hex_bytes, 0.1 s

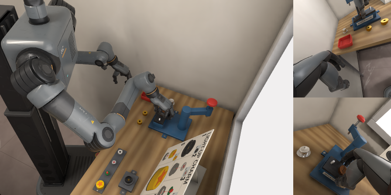R 137 876 756, 0 100 0, 91 0 -41, 43, tips 16 18 123, 26 77 125, 6 78 124, -13 41 64. L -90 888 994, -10 99 -1, -99 -11 -7, 40, tips 17 -18 123, 26 -75 124, 6 -75 125, -13 -40 67. Base. Camera 932, 5 71 70, 100 -6 0

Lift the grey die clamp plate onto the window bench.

8047F97D5800800800B40800800800800800800800800800800800800800800800800800800938800800800800800800800800800800800800800800800
